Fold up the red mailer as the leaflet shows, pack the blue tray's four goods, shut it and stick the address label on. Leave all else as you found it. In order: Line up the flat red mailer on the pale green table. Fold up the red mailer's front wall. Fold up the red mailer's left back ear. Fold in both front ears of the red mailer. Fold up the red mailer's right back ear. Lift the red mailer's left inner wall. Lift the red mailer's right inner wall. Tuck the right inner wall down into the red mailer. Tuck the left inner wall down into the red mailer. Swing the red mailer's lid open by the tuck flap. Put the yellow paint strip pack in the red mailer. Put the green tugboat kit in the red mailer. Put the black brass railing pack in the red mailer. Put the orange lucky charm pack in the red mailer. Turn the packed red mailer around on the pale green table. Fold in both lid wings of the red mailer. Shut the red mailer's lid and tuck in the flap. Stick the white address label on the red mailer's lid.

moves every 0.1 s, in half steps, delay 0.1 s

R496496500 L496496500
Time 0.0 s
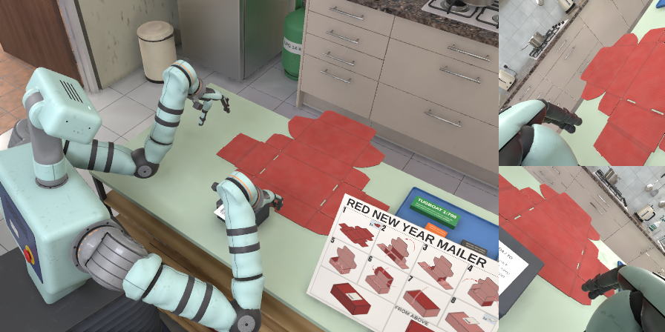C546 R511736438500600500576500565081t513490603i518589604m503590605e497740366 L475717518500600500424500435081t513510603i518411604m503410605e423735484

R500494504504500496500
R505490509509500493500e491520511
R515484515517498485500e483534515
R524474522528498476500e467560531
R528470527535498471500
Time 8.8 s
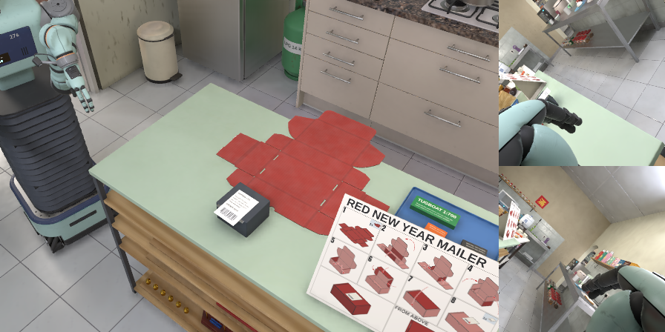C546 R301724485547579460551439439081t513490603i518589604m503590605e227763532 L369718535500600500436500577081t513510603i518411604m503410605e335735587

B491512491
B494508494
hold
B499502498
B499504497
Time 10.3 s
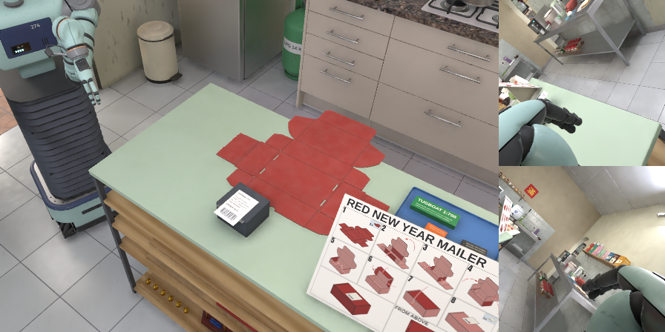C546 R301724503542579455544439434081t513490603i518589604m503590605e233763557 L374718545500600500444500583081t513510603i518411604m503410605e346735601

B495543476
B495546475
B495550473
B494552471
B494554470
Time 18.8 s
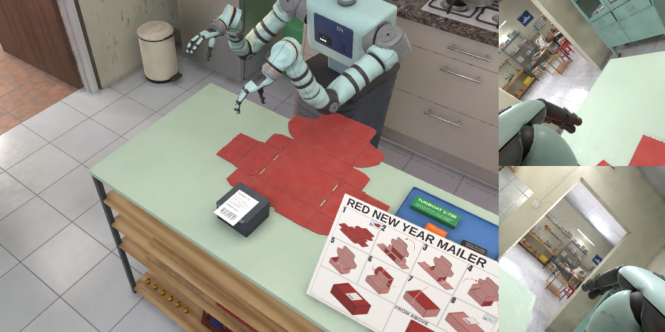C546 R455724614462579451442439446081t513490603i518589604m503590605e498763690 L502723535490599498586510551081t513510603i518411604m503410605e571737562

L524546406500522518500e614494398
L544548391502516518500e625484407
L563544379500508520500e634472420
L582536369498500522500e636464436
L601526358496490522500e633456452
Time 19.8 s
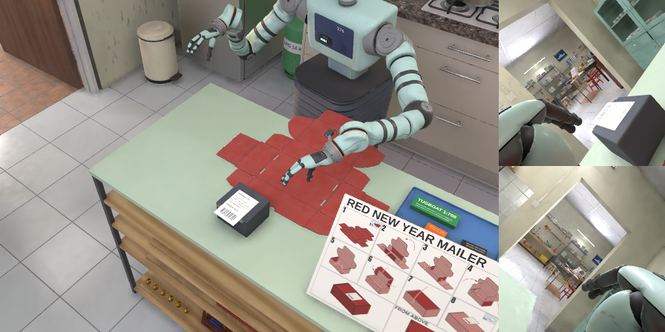C546 R455724614462579451442439446081t513490603i518589604m503590605e498763690 L539738469458590485577544546081t513510603i518411604m503410605e636719527

L595468426483476509500e546464506
L567476452486484505500e528476504
L538482475492492503500e514486503
L515492493498496502500e502498500
hold
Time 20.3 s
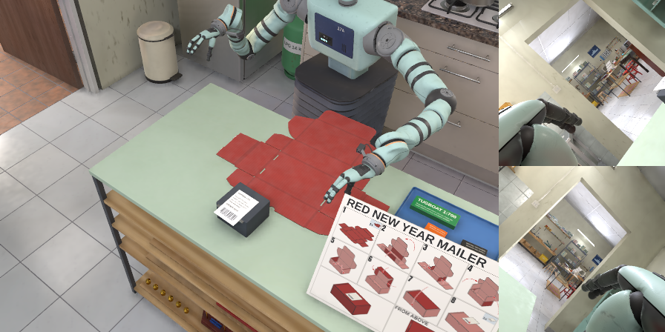C546 R455724614462579451442439446081t513490603i518589604m503590605e498762690 L562732449456583466565556551081t513510603i518411604m503410605e648710528

hold
hold
hold
hold
L499494506
L499492506
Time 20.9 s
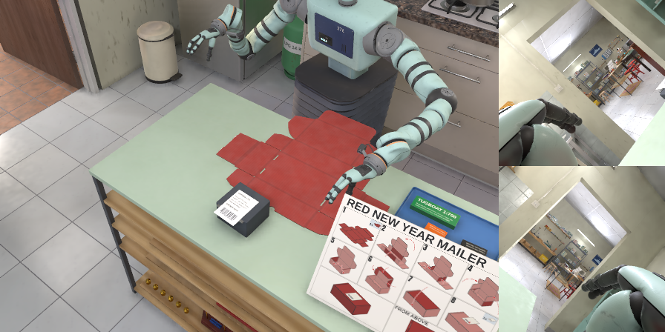C546 R455724614462579451442439446081t513490603i518589604m503590605e498762690 L562731449456583465565556552081t513510603i518411604m503410605e648710528

hold
L502496504
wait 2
R502496500
R512494481498494498500
R533492443498482496500
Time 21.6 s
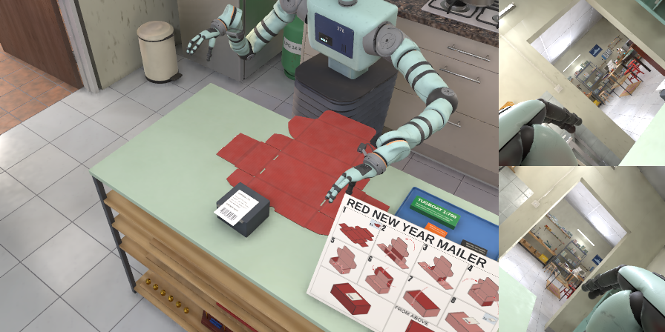C546 R455724613462579451442439446081t513490603i518589604m503590605e498762690 L562731450456583465565556552081t513510603i518411604m503410605e649710528

R565486397499466494500e477478448
R603480361499452492500e466462429
R641478342501442492500e466450409
R673484341507436495500e469434397
R694494357514436497500e475420393
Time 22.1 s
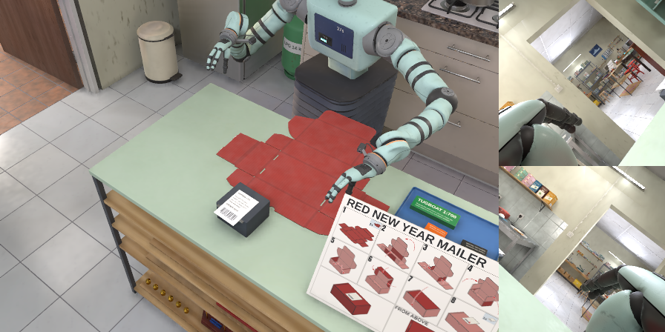C546 R478721582486580442461442429081t513490603i518589604m503590605e491755673 L562731450456583465565556552081t513510603i518411604m503410605e649710528

R697508383522440502500e483408396
R682526414528448506500e492404407
R650540441529460509500e499406422
R612544464527470510500e504416436
R576540479521480512500e506430452
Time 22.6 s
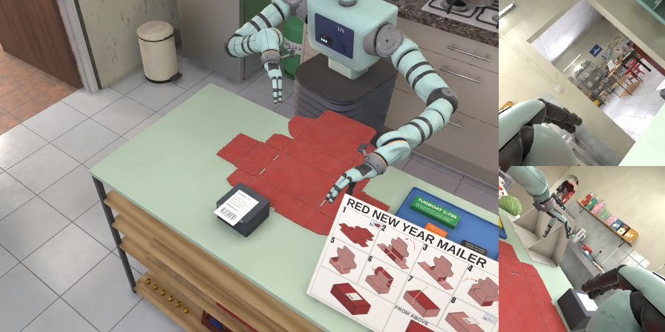C546 R527727552508592461503461408081t513490603i518589604m503590605e488730646 L562731449456583465565556552081t513510603i518411604m503410605e649709528

R543528490515490509500e507448468
R520514498510494505500e506472482
Re503490492
hold
hold
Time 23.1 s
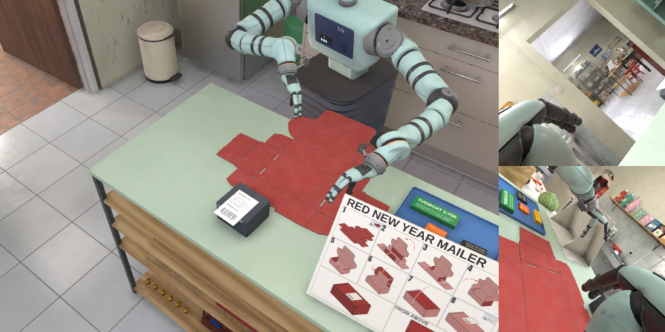C546 R539734549504596474515474405081t513490603i518589604m503590605e489718638 L562731449456583465565556552081t513510603i518411604m503410605e649709528

hold
hold
hold
R499498506
hold
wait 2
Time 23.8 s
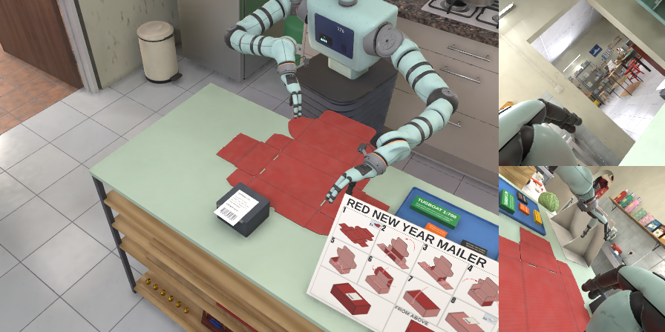C546 R538734549504596474515473405081t513490603i518589604m503590605e488719639 L562731449456583465565556552081t513510603i518411604m503410605e649709528

R500504502 L500504504e492520497
R498522502e495522493 L498524504500500498500e490546495
R498540502e487538489 L496540502e491568493
R498544500e485546485 L498544500e495572491
R498536500e485544483 L500536502e501564494
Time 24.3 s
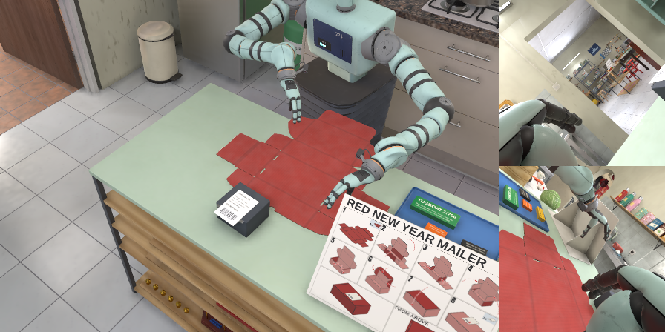C546 R538741549505596474515474405081t513490603i518589604m503590605e487723638 L562739449457584466565555552081t513510603i518411604m503410605e648718527

R502520504e487530485 L501518506e501548494
R503502508e493508491 L503496508498500502500e498530498
R505492509 L505486509
L503490506
hold
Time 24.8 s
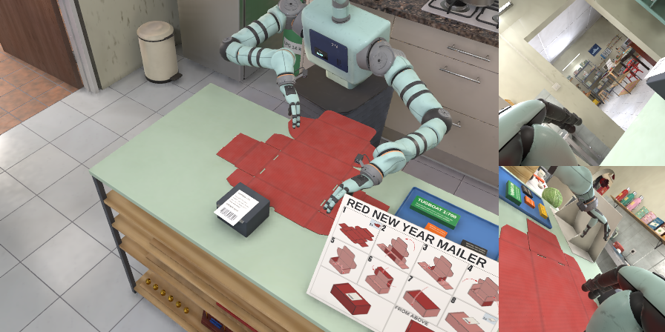C546 R539745549504596474515473405081t513490603i518589604m503590605e484729635 L562742450457583465565556552081t513510603i518411604m503410605e650728527

R498500500
hold
Li499500500m500504500
Li498500500m500524497
Li496500500m501545480
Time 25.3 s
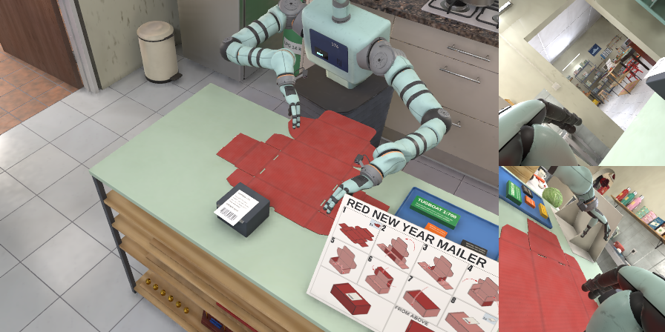C546 R538745549505596474515474405081t513490603i518589604m503590605e484729635 L562742449456583465565556552081t513510603i517411604m503413605e650728527

Li496500500m501545466
Lm501527462
Lm500508478
Lm501502490
Lm500501496
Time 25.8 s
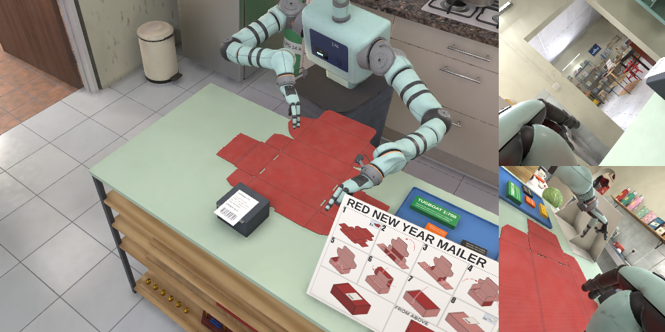C546 R538745549504596474515474405081t513490603i518589604m503590605e484729635 L562742449456583465565556552061t513511603i513412604m505462565e650728527

R500498504 L500498504
R500514504 L499508506500508500500m500500499
R502532502500498500500 L497520508500516498500
R502552502502494502500 L495536508502524496500
R500568502504492502500 L495550510505532494500
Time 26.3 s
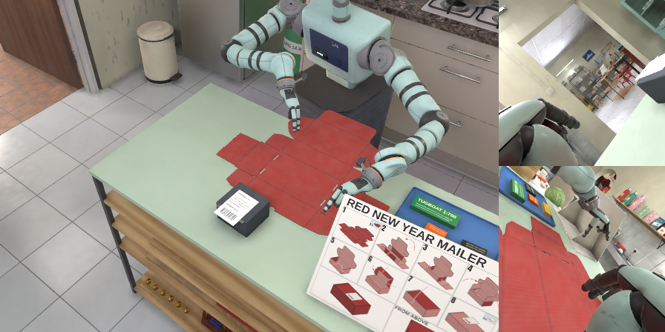C546 R539751549505597474516474405081t513490603i518589604m503590605e484732636 L562746450455584469570555546060t513511603i513412604m505463563e649730527

R500564502 L493554511503534494500
R502552502502498500500 L493552511502534496500
R502538502500498500500 L495548512502524496500
R502530502 L497542510500512498500
R504522500 L499534508500506498500
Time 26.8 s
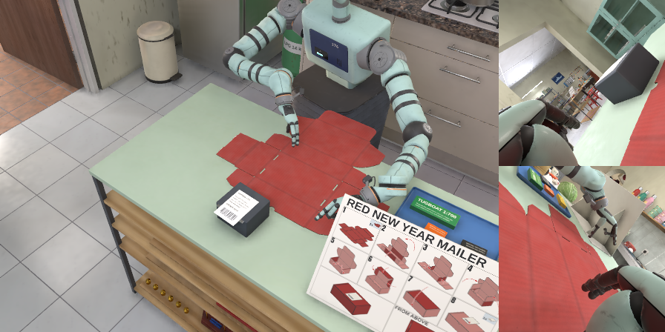C546 R539766549505597476520476405081t513490603i518589604m503590605e486741638 L560761453451586485582551527060t513511603i513412604m505463563e638741526

R506514497 L499528508
R507506495 L499516514500500496500
R509504493 L498510520501500494500
R507502493 L495510514502500496500
Rt503504502 L495508508502502498500t506503499
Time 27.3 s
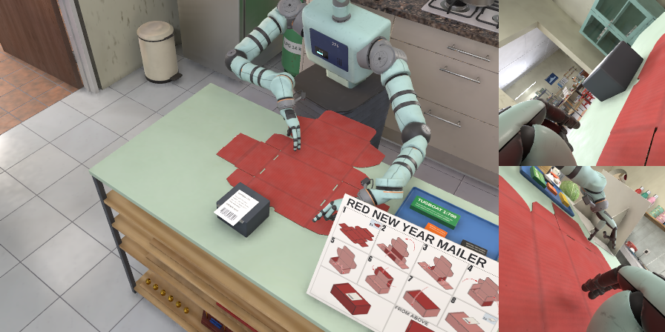C546 R540769547505597477521476405081t510486602i518589604m503590605e488744637 L560766456454588486584548525058t507508603i513412604m505463563e638743527

R489500507t504505502 L483508515500504498500t508504499
R472500520498504500500t504506503 L465508527500506498500t510504499
R453502534498506500500t503505502 L448508542502510498500t511503500
R438504547498506498500 L435508550502514498500t511501501
R431504550500506498500t498500500 L429508556502514500500t511499501
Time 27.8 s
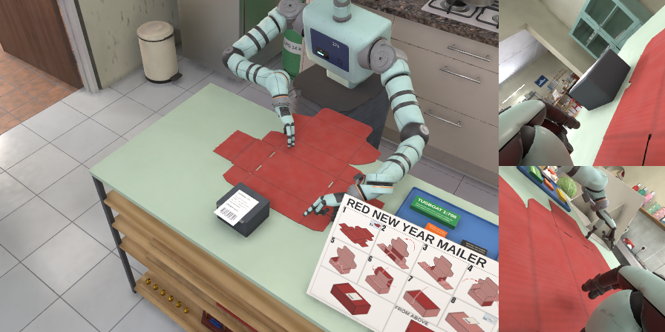C546 R532769554504597476517476404081t517493604i518589604m503590605e482744645 L550766464458590490588543518065t508515601i513412604m505463563e634743526

R431504548500508500500t496499500 L429508556502514500500t513496502
R431504548498510502500t495498499 L431506556502516500500t512494503
R429504548498512500500t494497499 L433506556502516502500t510493503
R425504548498512500500t494497499 L435506556500514502500t508492503
R426504546498514500500t494498499 L437506557500514502500t506492503e468508501
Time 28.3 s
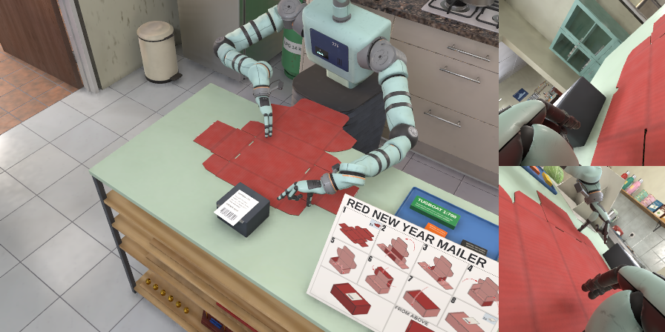C546 R515769565502597476508476403081t515491604i518589604m503590605e475743659 L534767477459591497591541506065t516515602i513412604m505463563e627744526

R426504544500516500500t495498499 L439506557500514502500t505491503
R422504543500518502500 L443506555502514502500t504491503
R422502541498518502500t495499499 L449506554502512502500t503490503
R420502539498520502500 L455506554500512500500t502490503
R421502535498520502500 L463506557500514498500t502491503
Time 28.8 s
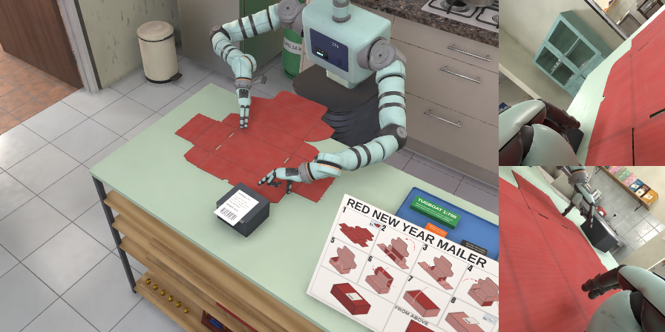C546 R495769577498597476493476403081t513489603i518589604m503590605e470740677 L520767491461592502592539494061t516512603i513412604m505463563e619744526

R419504533498522500500 L471506558500514498500t502493502
R419504529498522500500t497501500 L481508561500514496500t502495502
R417502525500524502500 L490508563499516492500t502496501
R418502519500524502500t497503501 L504510569497518488500t503497501
R419502513498522502500 L516510574497518486500t504498501
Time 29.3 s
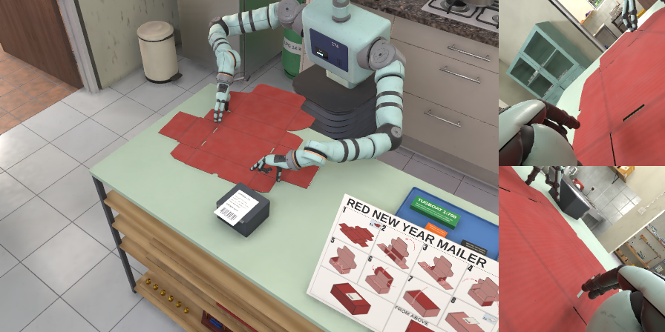C546 R473769584493597478472477407081t512487602i518589604m503590605e469736688 L515768507469595506593532480056t512506604i513412604m505463563e615744526

R427502504498522502500t498504501 L529508577499520490500t505500500
R436502498498520502500t498505501 L537506578501522494500t506501500
R442500493498516502500 L539506578502522496500t507502500
R449500487496514504500t498507502 L541504576502522500500t506502500
R455500484493512505500 L541504576502522500500t506502500
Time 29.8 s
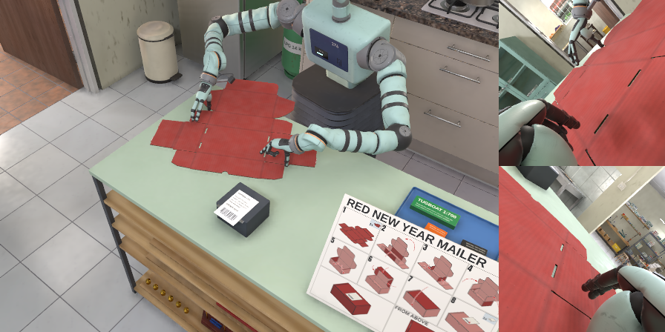C546 R455769584490597479456477413081t512487602i518589604m503590605e469735688 L524769527478597508589523461058t512508604i513412604m505463563e622744526

R459500482491512505500t499507502 L539504578504522500500t505502500
R466498479489512507500 L535502579504524500500
R468498477487510509500t500508502 L533502579504526500500t505500500
R472498475485508509500e506516482 L533502579502526500500
R476500476487508509500t501507502 L531502581502526500500t503498501
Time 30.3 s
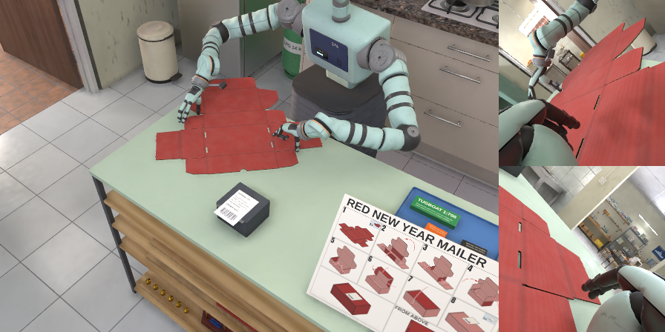C546 R445768578483595473449469420081t511489603i518589604m503590605e469738683 L534769548481597513578524442062t514512603i513412604m505463563e630745527

R480500472487506509500 L527502583504528500500
R483500468487504511500t501507501 L525502583504528500500
R487502467487500511500t502506501 L523502584502530500500t502496501
R491502465485498509500 L520502586502530500500
R493502461485498509500t503503500 L514502586502532498500t502494502
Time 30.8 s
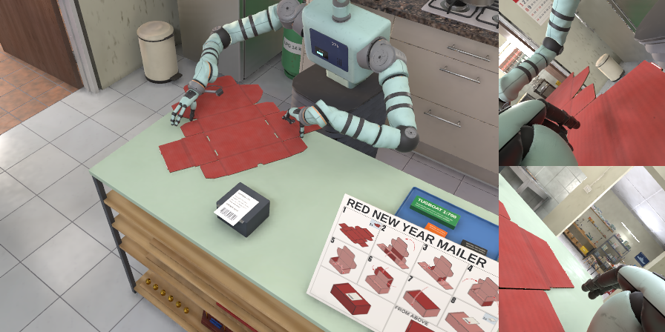C546 R440766570476591465449458425081t511493603i518589604m503590605e471741677 L541769570485597518559524423064t514514602i513412604m505463563e629746527

R496502457485496509500t503500500 L510502585502532498500t503494502
R500500456487496509500t504499500 L506502585504532500500t503493503
R504500454487496509500t504500500 L504502587504532500500t502492503
R508502451485494509500t505501500 L498504588502530500500t501491503
R510502451485492507500 L490504585502528500500t500491503
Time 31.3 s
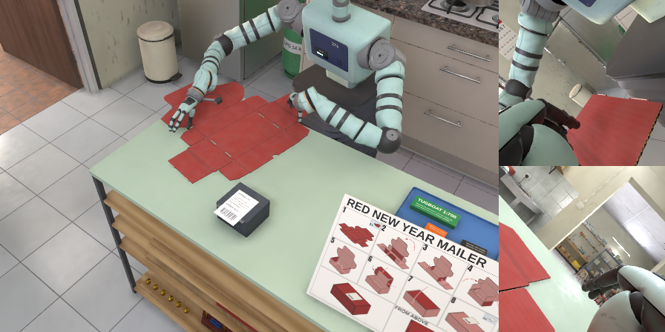C546 R440765558472585455456447428081t511494603i518589604m503590605e473745669 L543769593492597522534523409061t516511603i513412604m505463563e616750529

R512502457487494507500t505499500 L490500567502522500500t499495501
R511500467491496505500t505498500 L492500547502514500500t498498500
R508502483494498503500 L496498528502508502500t498502499
Rt505498500 Lt498505499
R502502498t504498500 Lt498505499
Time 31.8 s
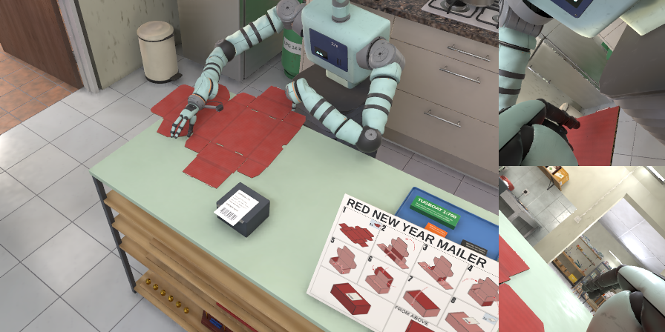C546 R442765550471580448461441430080t513497603i518589604m503590605e476747662 L541770607495597523520524405056t514506604i513412604m505463563e602752533

Lt498505499
hold
hold
L500500498t498502499
L500500496
Lt497501499
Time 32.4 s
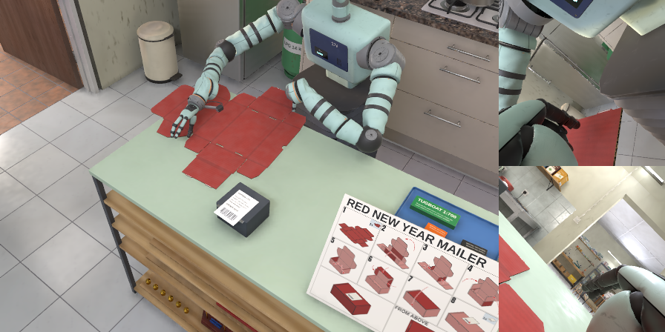C546 R442765550470580448461440430080t514497604i518589604m503590605e476747662 L541770607495597524520524405061t514511603i513412604m505463563e602753533

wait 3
Lt497501499
Lt496500499
hold
Rt502497500 Lt496498500
Lt497497501
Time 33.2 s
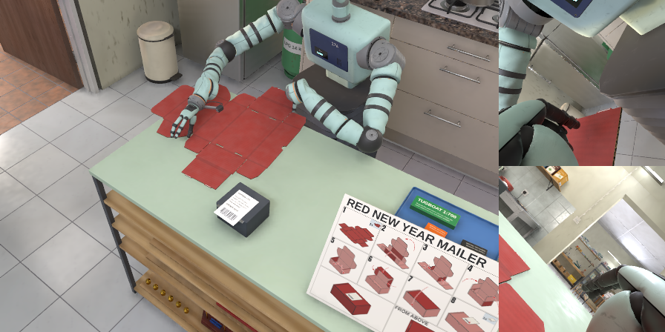C546 R442765550470580448461440430079t514498604i518589604m503590605e476747662 L541770607495597524520524405060t513510602i513412604m505463563e602753533

Lt497497501
Lt497496501
hold
Lt498497500
hold
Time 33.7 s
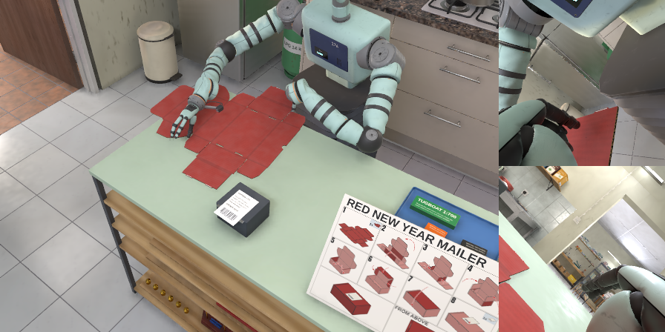C546 R442765550470580448461440430079t514498604i518589604m503590605e476747662 L541770607495597523520524405055t512505604i513412604m505463563e602753533

hold
Lt499501499
hold
hold
Rt501496499 Lt499501500
hold
hold
hold
hold
Lt500501500
hold
Rt501497500
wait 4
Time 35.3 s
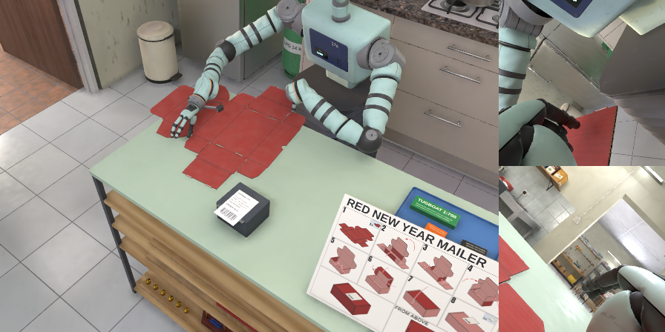C546 R442765549470580448461440430079t514498604i518589604m503590605e476747662 L541770606495597523520524405055t514506603i513412604m505463563e602753533

hold
hold
hold
Rt501496499
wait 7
Lt501500500
hold
hold
Lt499503500
L502498500t499505500
hold
Lt499503499
hold
hold
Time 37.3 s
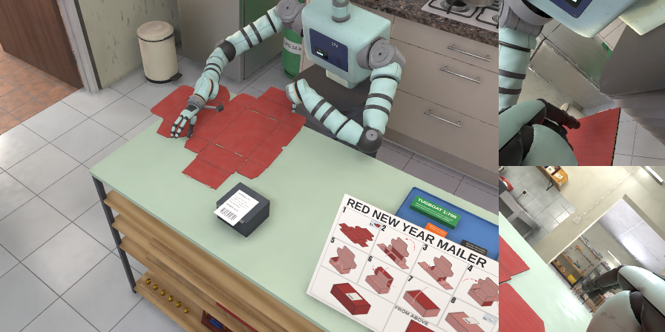C546 R442765549470580448461440430079t514498604i518589604m503590605e476748662 L541770606495597524520524405060t513510603i513412604m505463563e602753533

Lt499502499
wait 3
Lt499499500
R502496500 L500494500
R502488500 L500484500t499498500
R505476507500500500500t501497500 L497472494500498500500t498498500
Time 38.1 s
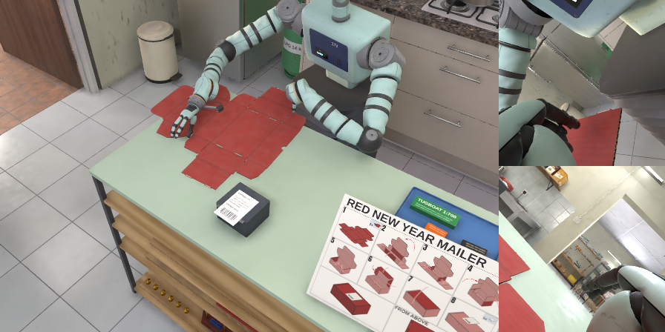C546 R442765549470580448461440430080t514497604i518589604m503590605e476747662 L541770606495597524520524405060t514510603i513412604m505463563e602752533

R514464519502496498500t500497500 L491458483502496500500t498497500
R530468541506492497500t499495500e477472538 L481454464502490502500
R545484562510488497500t498495500e475472558 L469458443502484504500t500497501
R554494575514484495500 L460462428502482504500
R557500581517484493500 L457464420502480504500t501498501
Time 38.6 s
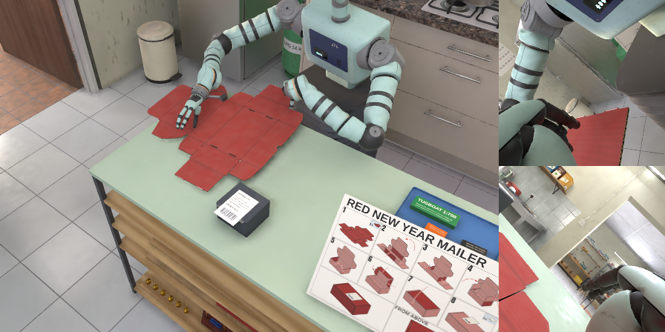C546 R448759558474583450464444426081t514490603i518589604m503590605e472743671 L536760598491597524527526407056t512507603i513412604m505463563e603746530

R559502584519482494500 L455466418502480504500
R561502584519482494500 L453466416501480506500t500500499
R561504586519482494500 L453466416501478506500t500501499
R561504586517482493500 L455466416501478506500
R561502584517482493500 L455466418501478506500
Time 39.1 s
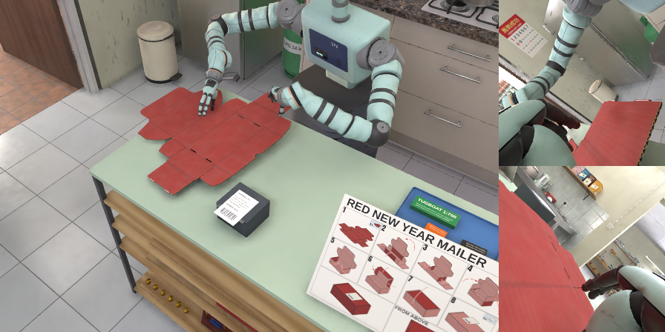C546 R464760580485591461474458413081t513490603i518589604m503590605e469733692 L523751575483595524543530415055t513505603i513412604m505463563e605739527

R563502584519482492500 L455468418499476506500
R557502579519484494500 L455476420501470508500t500501500
R552502571514484495500 L457492422503460508500t500504501
R540502552510488495500 L459506422503452510500t500505500
R523500530508494497500 L461516424503446514500
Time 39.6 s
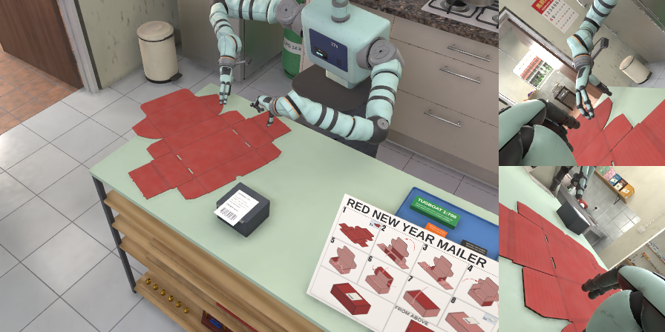C546 R481762604495596473488473405081t513490603i518589604m503590605e472719711 L508745550469593520565536433058t513508603i513412604m505463563e604737526

R511498515 L460522426505442514500
R506496505502498498500 L460522426507440515500
L460522428505440514500
L458522428505440514500e493532513
R502498502 L458522430505440516500
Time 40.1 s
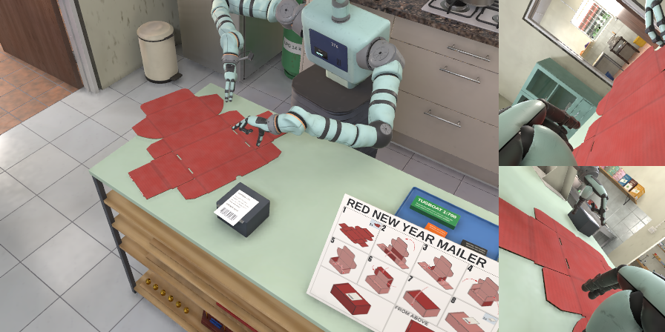C546 R483762606497597476489476404081t513490603i518589604m503590605e472717712 L497750530453588506584546473060t513511603i513412604m505463563e607742527

L458522430505440516500
L458520432505442514500
L460520434503444512500
L467518447503452512500
L479512464501466508500
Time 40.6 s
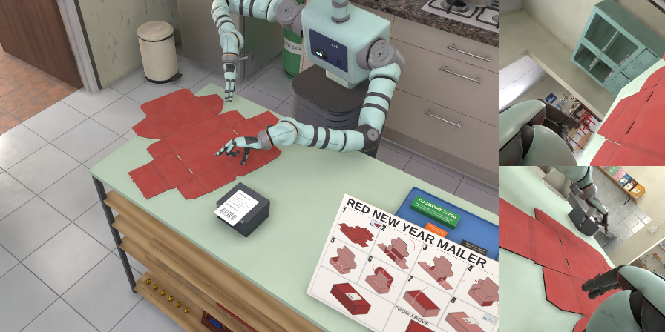C546 R483762607497597476489476404081t513490603i518589604m503590605e472717712 L484757508446582481578558525061t513511603i513412604m505463563e595754536

L490506481499480506500
L496500496
hold
hold
hold
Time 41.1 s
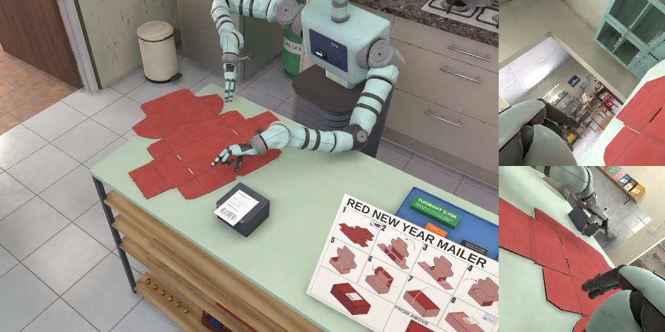C546 R483762607497597476489476404081t513490603i518589604m503590605e472717712 L481758504445580475572560535061t513511603i513412604m505463563e592756539

hold
hold
R504498498 L504494500
hold
hold
R502496500
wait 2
